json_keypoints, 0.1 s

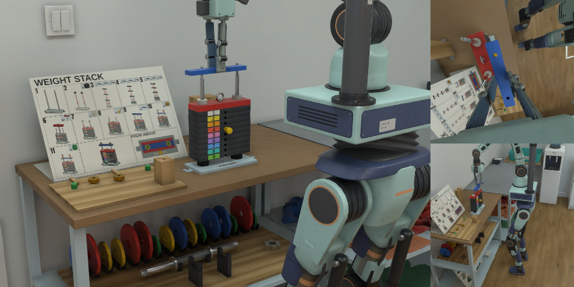R 385 155 299, -1 0 -100, -100 1 1, 29. Base. Camera -852 1012 502, 79 -55 -27, -57 -82 0
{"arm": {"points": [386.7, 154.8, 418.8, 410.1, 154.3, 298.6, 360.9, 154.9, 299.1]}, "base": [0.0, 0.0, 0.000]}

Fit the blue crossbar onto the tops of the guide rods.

{"arm": {"points": [403.5, 120.6, 440.6, 413.6, 119.6, 320.7, 393.6, 119.9, 320.6]}, "base": [0.1, 0.0, 0.000]}
